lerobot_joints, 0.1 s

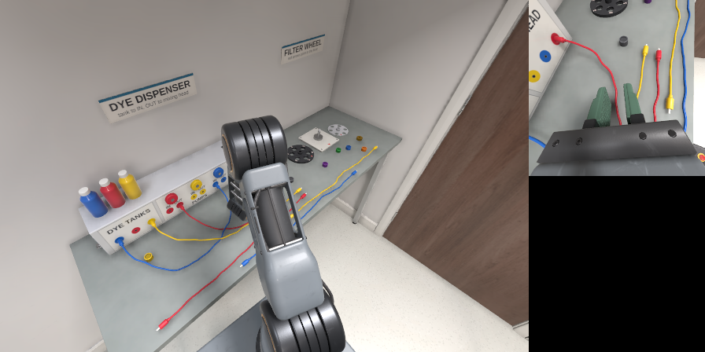R joints 17 40 124 60 -47 160, 470 -244 82, 35 -76 -55, -90 -44 4, 24. Torso joints 515. Base. Camera 5 117 747, 57 -43 -70, -60 -80 0
{"j1.pos": 16.5, "j2.pos": 39.5, "j3.pos": 123.6, "j4.pos": 59.6, "j5.pos": -46.5, "j6.pos": 159.8, "grip.pos": 25, "t1.pos": 515.3, "forward.pos": 0.0, "left.pos": 0.0, "turn_left.pos": 0.0}

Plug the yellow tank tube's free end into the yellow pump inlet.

{"j1.pos": 22.7, "j2.pos": 43.9, "j3.pos": 117.6, "j4.pos": 65.2, "j5.pos": -48.6, "j6.pos": 159.7, "grip.pos": 25, "t1.pos": 515.3, "forward.pos": -0.1, "left.pos": 0.0, "turn_left.pos": 0.0}
